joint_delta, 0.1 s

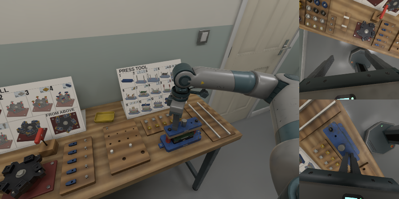R joints 81 61 -78 126 -91 96 18, 481 -312 939, -1 0 -100, -72 69 0, 9. L joints 113 76 -81 128 -65 110 -99, 391 401 1126, 0 0 -100, 41 -91 0, 128. Torso joints 682. Base. Camera 134 -35 1421, 73 -31 -61, -39 -92 0

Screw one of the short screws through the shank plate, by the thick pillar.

R494500509500497504825492 L499500500500499499499500 B500500500
